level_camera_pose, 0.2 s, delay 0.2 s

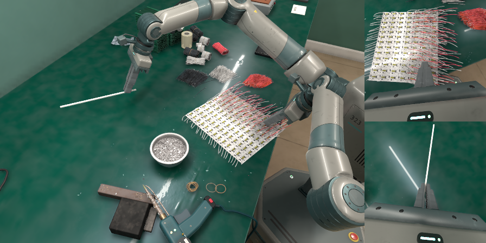R -205 631 758, -40 90 -16, -37 0 93, 4. L 334 694 649, -37 87 32, 65 0 76, 0. Camera 1575, 1 73 68, 100 -1 0
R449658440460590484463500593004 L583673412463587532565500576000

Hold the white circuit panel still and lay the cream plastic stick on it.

R454655438458590489474500597000 L583674412463587532565500576000
